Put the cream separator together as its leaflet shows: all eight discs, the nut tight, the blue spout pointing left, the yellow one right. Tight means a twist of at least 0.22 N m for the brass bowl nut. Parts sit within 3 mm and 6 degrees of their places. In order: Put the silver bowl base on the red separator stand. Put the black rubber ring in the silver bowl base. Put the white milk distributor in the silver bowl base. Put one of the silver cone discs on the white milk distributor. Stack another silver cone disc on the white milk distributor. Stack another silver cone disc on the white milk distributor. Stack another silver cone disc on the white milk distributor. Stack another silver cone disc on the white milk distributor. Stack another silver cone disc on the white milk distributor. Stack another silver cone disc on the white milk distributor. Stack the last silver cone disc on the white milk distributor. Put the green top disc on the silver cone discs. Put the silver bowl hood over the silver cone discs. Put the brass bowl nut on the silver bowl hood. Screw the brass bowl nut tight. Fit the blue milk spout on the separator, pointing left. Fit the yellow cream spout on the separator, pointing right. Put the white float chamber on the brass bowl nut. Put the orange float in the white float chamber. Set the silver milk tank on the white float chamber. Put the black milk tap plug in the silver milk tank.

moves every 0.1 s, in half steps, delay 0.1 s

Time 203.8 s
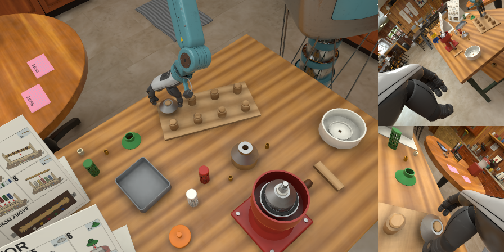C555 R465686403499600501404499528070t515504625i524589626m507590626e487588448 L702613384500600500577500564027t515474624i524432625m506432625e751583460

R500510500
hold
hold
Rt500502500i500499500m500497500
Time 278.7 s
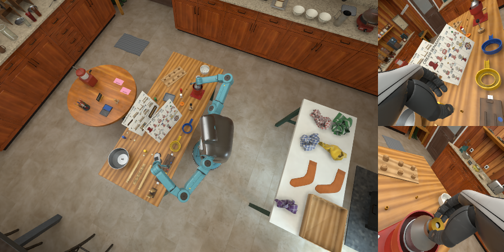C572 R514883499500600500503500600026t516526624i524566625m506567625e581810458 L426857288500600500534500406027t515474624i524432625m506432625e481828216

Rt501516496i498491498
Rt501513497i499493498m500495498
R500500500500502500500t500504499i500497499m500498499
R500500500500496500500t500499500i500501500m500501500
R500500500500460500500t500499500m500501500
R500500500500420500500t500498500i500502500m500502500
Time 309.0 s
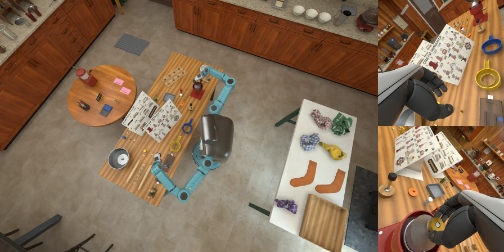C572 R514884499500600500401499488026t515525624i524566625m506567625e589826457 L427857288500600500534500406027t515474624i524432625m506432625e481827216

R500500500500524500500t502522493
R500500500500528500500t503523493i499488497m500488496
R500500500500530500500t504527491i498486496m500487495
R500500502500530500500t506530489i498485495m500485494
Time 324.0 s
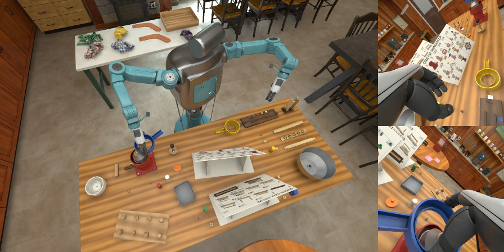C561 R429737354500600500522500403096t516481619i521613621m504609624e394679443 L629723433500600500543500590027t515474624i524432625m506432625e641694522

R457508475498538501500
R457508475499536503500
R459510478501534502500
R471506483500528500500t498507501
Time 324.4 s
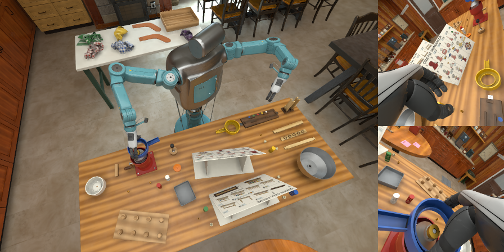C561 R420739349500600500495500400096t516481619i521613621m504609624e394678440 L629723433500600500543500590027t515474624i524432625m506432625e641694522

R486504492
R496500498
hold
hold
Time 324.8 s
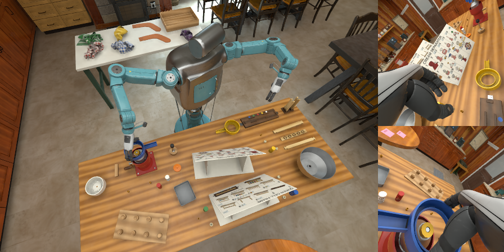C561 R416740346500600500483500401096t516481619i521613621m504609624e395678438 L629723433500600500543500590027t515474624i524432625m506432625e641694522

R502524499497500495500
R502548499495500491500
R500562500
R500564500
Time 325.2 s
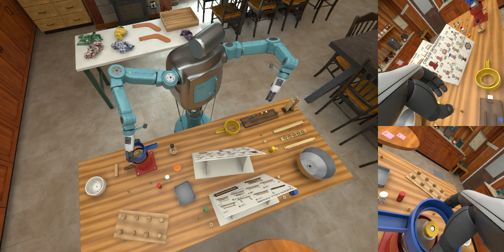C561 R416746346504600498483499401096t516481619i521613621m504609624e394679438 L629723433500600500543500590027t515474624i524432625m506432625e641694522

R500558500
R500550500
R500536500
R500522500
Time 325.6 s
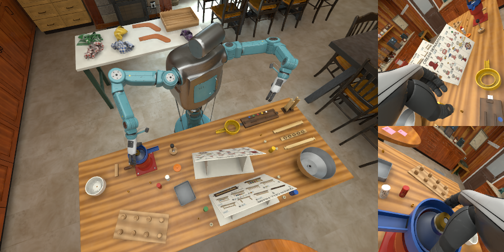C561 R416758346504600498483499401096t516481619i521613621m504609624e394682434 L629723433500600500543500590027t515474624i524432625m506432625e641694522

R498510501
hold
Rt497507502i500485504
hold
hold
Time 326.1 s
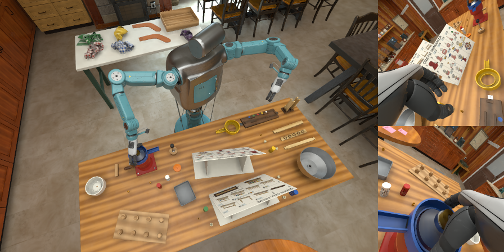C561 R416760346504600498483498401096t515481619i521611621m504609624e394683434 L629723433500600500543500590027t515474624i524432625m506432625e641694522

Rt498504502i499494503m500497501
Rt501500500i499501500m499500500
Rt501500499i499501499m500501499
Rt501499499i500501499m500501499
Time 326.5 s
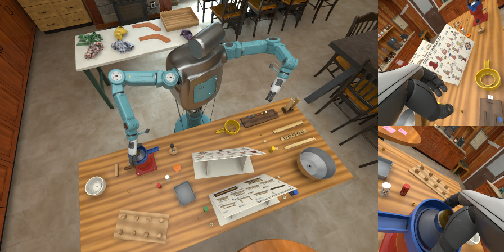C561 R416760346504600498483498401096t515479618i521614621m504610624e394683434 L629723433500600500543500590027t515474624i524432625m506432625e641694522

Rt504498499i500501499m500502499
Rt500497499i500503498m500503498
Rt500491494i500509493m500511492
Rt497494496i500507494m500510493
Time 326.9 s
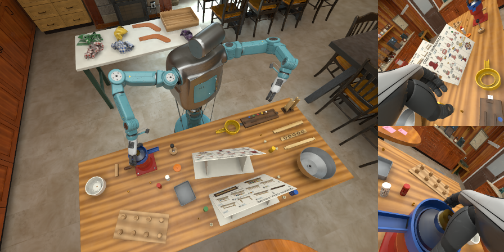C561 R416760346504600498483498401096t517476617i521616619m504612622e394683434 L629723433500600500543500590027t515474624i524432625m506432625e641694522

Rt497497497i500504496
Rt499501500i500501500
Ri500500501
hold
Rt501500500
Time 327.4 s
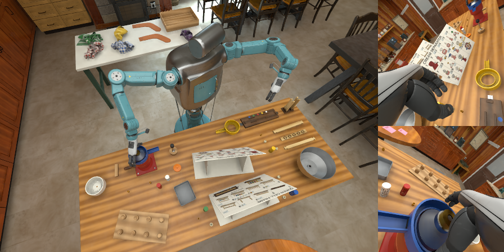C561 R416760346504600498483498401096t514473614i521622614m504622616e394683434 L629723433500600500543500590027t515474624i524432625m506432625e641694522

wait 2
R503474501499492498500e498496513 L486518497t500506500i500494500m500494500
R507446500500482500500 L472540491500498500500t500512500i500488500m500489500
R523424503498474501500 L455560487500496500500t500516500i500484500m500484500
R545416505499470503500 L444574485500496500500t500518500i500483500m500483500
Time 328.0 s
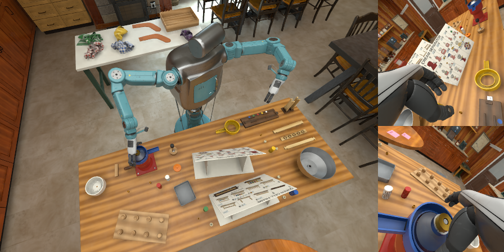C561 R417755346504600498489498401096t515473614i521621615m504622616e394681436 L626727432500600500542500591038t515479624i524427625m506426625e641695522

R563416509502468503500 L439582481500496500500t500518500i500482500m500482500
R571420509502466503500 L439584481498494501500t500517500i500482500m500482500
R573424510502466503500 L438582482498494501500t500517498i499485499m500483500
R573426510501466502500 L436582483t500511498e500522469
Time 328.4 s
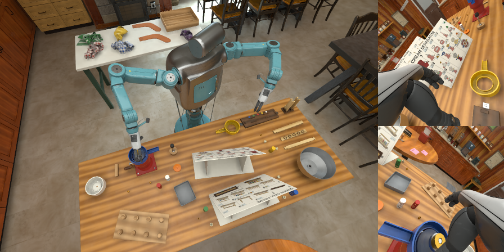C561 R429737348502600499512498401096t515473614i521621615m504622616e395677438 L614744428500600501539500592082t515501625i524404626m507404626e641700519

R563438509501470502500 L438582482500496500500i500496499m500495500
R548452506501478502500e501510478 L438582482500496500500
R527474502503488501500 L439584483500494500500
R510490501 L439584483
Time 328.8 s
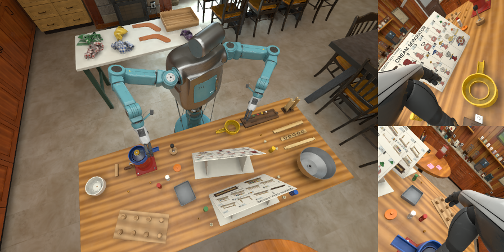C561 R442724350500600499533500405096t515473614i521621615m504622616e395677434 L600761425499600501536499593096t515512623i524395624m507394626e641706511

L438582482497496499500
L440580482497496499500
L450568486498496501500
L462552488500496500500
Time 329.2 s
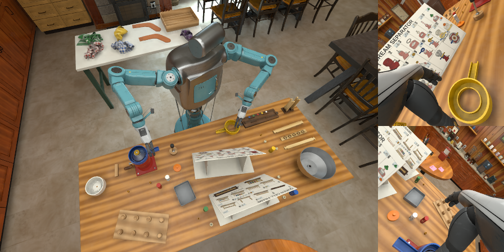C561 R443723350500600500534500406096t515473614i521621615m504622616e395678433 L587779421500600500533500594096t515512623i524394624m507394626e638717501

L480528494
L492510498
hold
hold
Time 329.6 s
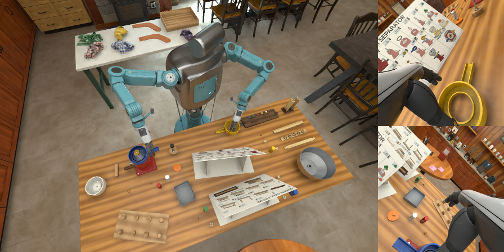C561 R443723350500600500534500406096t515473614i521621615m504622616e395678433 L582786419500600500531500595096t515512623i524394624m507394626e635723497

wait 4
Lt500503499i499496498m500498499
Lt499511495i499487493m499492495
Lt499517490i498480487m498485490
Lt501520486i498482487m498484489
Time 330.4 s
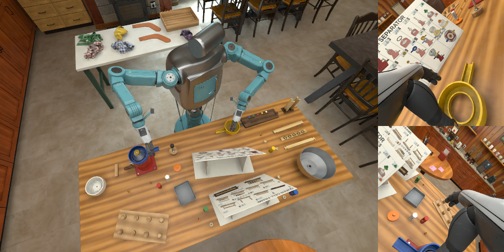C561 R443723350500600500534500406096t515473614i521621615m504622616e395678433 L582786419500600500531500595096t515516622i523390622m506391624e635723497

Lt499514489i498487489m498484488
Lt501507493m499489491
Lt500503496
hold
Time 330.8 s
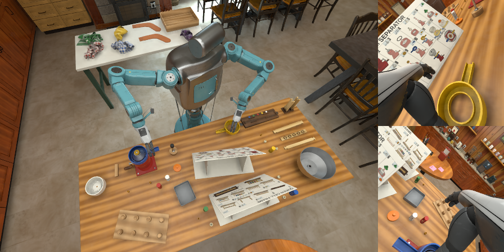C561 R443723350500600500534500406096t515473614i521621615m504622616e395678433 L582786419500600500531500595096t514535608i521371608m504372610e635723497

L500502500t500497503i500504503m500503503
L500518500t500496505i500506505m500505505
L498538501
L497554502t500496503i500504503m500504503
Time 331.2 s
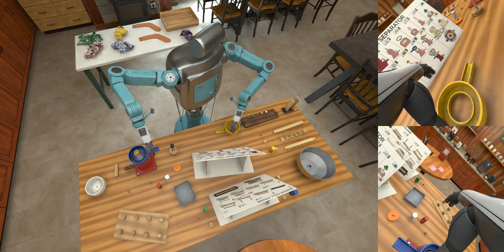C561 R443723350500600500534500406096t515473614i521621615m504622616e395678433 L582787419500600500531500595096t515534609i521373610m504372611e635724498

L496558500t500498500i500502501m500502500e489526497
L498550501t500499500i500501501m500502501e491520496
L500534500i500501501
L500518500t500496502i500504502m500503501
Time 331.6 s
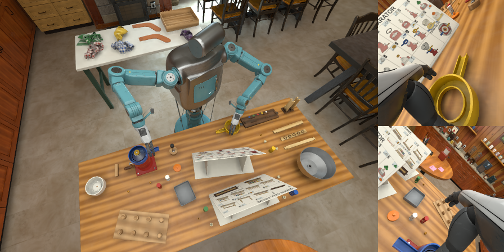C561 R443723350500600500534500406096t515473614i521621615m504622616e395678433 L581798420500600501531500595096t515531611i521377613m504376613e633729497

Lt500501500i501500500m500500501
Lt500499501i500501501m500500501
Lt500496503i500503502m500501501
Lt500497502i500503503m500504503
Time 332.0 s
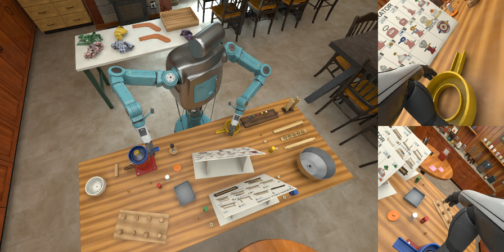C561 R443723350500600500534500406096t515473614i521621615m504622616e395678433 L581801420500600500531500595096t515530612i521378614m504377614e632730497

Lt500494504i500508506m500510507
Lt500491506i500510507m500511508
Lt500491505i500512507m500512507
Lt500497502i500501500m500506503
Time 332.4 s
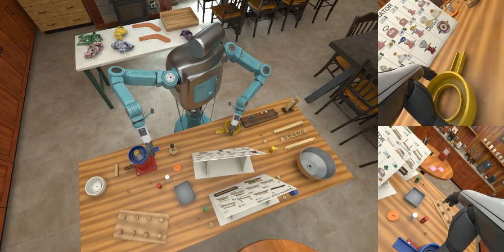C561 R443723350500600500534500406096t515473614i521621615m504622616e395678433 L581801420500600500531500595096t515524617i521385619m504385621e632730497

Lt500503497i500506502m500501500
Lt500498500i500509503m500501499
Lt500496501
Lt500492503m500502501
